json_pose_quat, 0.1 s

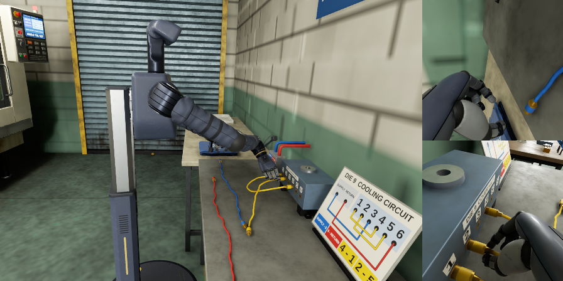R 636 -97 937, 49 -9 -87, -19 -98 0, 2, tips 15 35 125, 16 60 126, 7 44 74, -10 41 66, -21 39 60. L 485 384 944, 13 70 -70, -98 18 0, 19, tips 15 -23 124, 15 -71 125, 6 -43 74, -10 -40 66, -21 -39 60. Base. Camera -15 -1165 1459, 26 93 -27, 97 -26 3
{"right": {"position": [0.636, -0.097, 0.937], "rotation": [0.023, 0.962, -0.093, 0.255], "gripper": 0.002, "thumb": [0.015, 0.035, 0.125], "index": [0.016, 0.060, 0.126], "middle": [0.007, 0.044, 0.074], "ring": [-0.010, 0.041, 0.066], "little": [-0.021, 0.039, 0.060]}, "left": {"position": [0.485, 0.384, 0.944], "rotation": [0.297, -0.592, 0.707, 0.247], "gripper": 0.019, "thumb": [0.015, -0.023, 0.124], "index": [0.015, -0.071, 0.125], "middle": [0.006, -0.043, 0.074], "ring": [-0.010, -0.040, 0.066], "little": [-0.021, -0.039, 0.060]}, "base": [0.000, 0.000, 0.000]}

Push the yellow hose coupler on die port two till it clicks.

{"right": {"position": [0.639, -0.098, 0.937], "rotation": [0.022, 0.963, -0.092, 0.254], "gripper": 0.000, "thumb": [0.015, 0.042, 0.122], "index": [0.017, 0.053, 0.123]}, "left": {"position": [0.485, 0.384, 0.929], "rotation": [0.291, -0.597, 0.707, 0.245], "little": [-0.021, -0.040, 0.059]}}
